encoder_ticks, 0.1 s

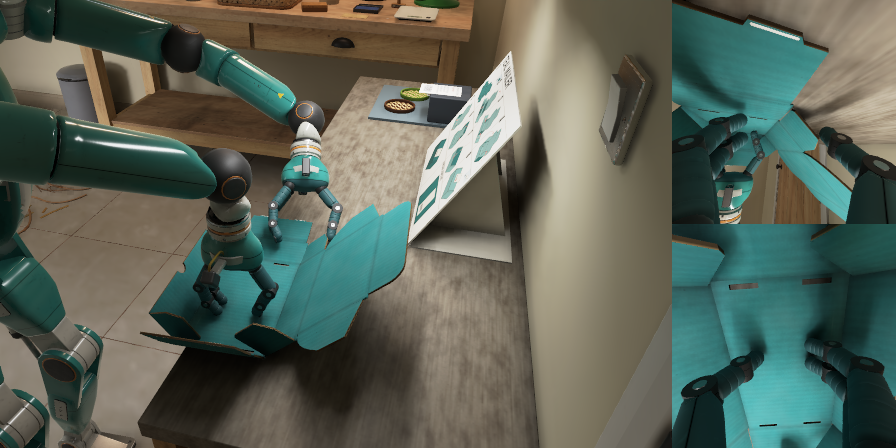R joints 99 19 -105 50 -67 65 43, 561 -22 819, -2 3 -100, -100 -5 2, 44, tips 0 -31 145, 12 30 146, -12 31 147. L joints 66 48 -65 54 -44 53 8, 611 173 833, 20 -76 -62, 96 29 -4, 79, tips 0 48 145, 12 -48 147, -12 -48 147. Torso joints 475. Base. Camera 837 -563 1383, -18 80 -57, 97 24 2
3173,2269,854,2622,1283,2786,2537,44,0,-31,145,12,30,146,-12,31,147,2800,2599,1303,2658,1546,2656,2142,79,0,48,145,12,-48,147,-12,-48,147,475,0,0,2048

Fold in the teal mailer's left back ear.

3156,2255,856,2592,1289,2789,2515,54,0,-41,148,12,29,147,-12,31,147,2804,2598,1300,2676,1538,2659,2136,80,0,49,146,12,-47,147,-12,-48,147,474,0,0,2048
